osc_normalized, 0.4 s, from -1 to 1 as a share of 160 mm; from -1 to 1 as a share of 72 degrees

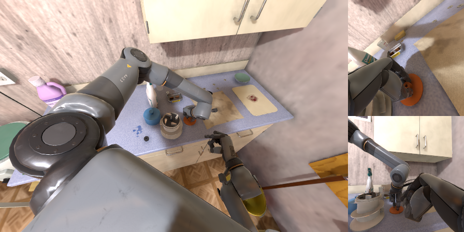R 403 18 140, 26 79 -55, 82 12 56, 0, tips 24 44 80, 23 47 124, 6 44 75, -13 40 67. L 548 165 20, 0 0 -100, -57 -82 0, 14, tips 16 -25 123, 24 -55 125, 6 -57 125, -13 -40 64. Base. Head 30 54. Camera 114 37 644, 51 29 -81, 50 -87 0

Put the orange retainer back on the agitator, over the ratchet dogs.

[0.000, 0.000, 0.000, 0.000, 0.000, 0.000, 1.00, 0.000, 0.000, 0.000, 0.000, 0.000, 0.000, 0.000, 0.000, 0.000, 0.000, 0.000, 0.000, 0.000, 0.004, 0.307, 0.000, -0.001, 0.058, 1.00, 0.001, 0.037, 0.015, -0.001, -0.014, 0.008, 0.000, -0.011, 0.005, 0.000, 0.000, -0.016, 0.000, 0.000, 0.000, 0.000, 0.000]
